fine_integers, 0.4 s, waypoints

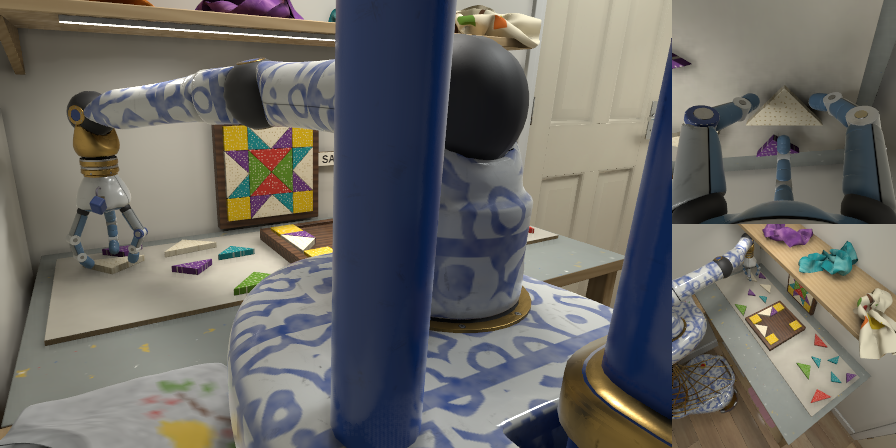R 642 267 37, 0 0 -100, 60 80 0, 64, tips 0 -40 147, 35 20 147, -35 20 147. Base. Camera -238 275 339, 84 -45 -29, -47 -88 2
64184,26710,3715,9909,29787,-11,6420,0,-3976,14675,3484,2042,14688,-3497,1976,14666,0,0,0

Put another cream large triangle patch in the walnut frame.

64202,26701,2682,9908,29774,23,5004,0,-3227,14505,2687,1512,14523,-2716,1620,14500,4,4,0
